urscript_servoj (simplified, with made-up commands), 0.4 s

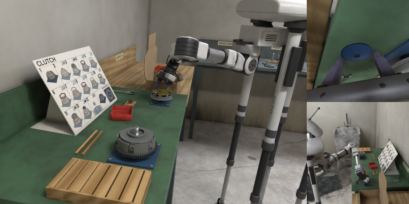R joints -27 103 101 132 112 93 51, 631 -168 -19, 48 20 -85, -39 92 0, 63. Torso joints 600. Base. Camera 836 1173 424, -13 -93 -35, -99 12 6
servoj([-0.4757, 1.8061, 1.7562, 2.3076, 1.9512, 1.6187, 0.8848])
rq_move(109)
set_torso([0.600])
set_base([0.000, 0.000, 0.0000])

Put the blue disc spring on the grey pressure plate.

servoj([-0.5372, 1.8733, 1.6072, 2.3121, 1.8171, 1.6548, 0.9537])
rq_move(119)
set_base([0.000, 0.000, -0.0001])
